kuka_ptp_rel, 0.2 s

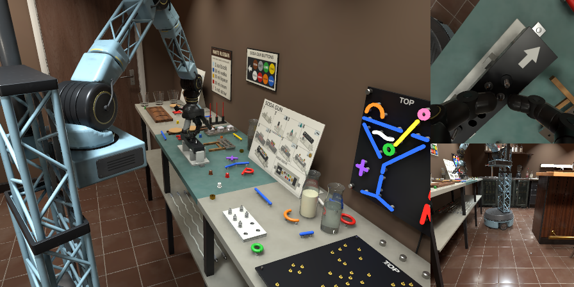R joints -29 47 -4 101 5 32 1, 671 299 991, 0 1 -100, 94 35 1, 12, tips 0 -19 158, 30 122 160, 0 17 160, -30 125 157. Torso joints 682. Base. Camera -242 -886 1554, 62 69 -37, 74 -67 0

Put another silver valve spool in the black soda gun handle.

PTP_REL {A1 0.29, A2 -1.85, A3 -0.11, A4 1.28, A5 -0.08, A6 0.54, A7 -0.11}
GRIP(13.5)
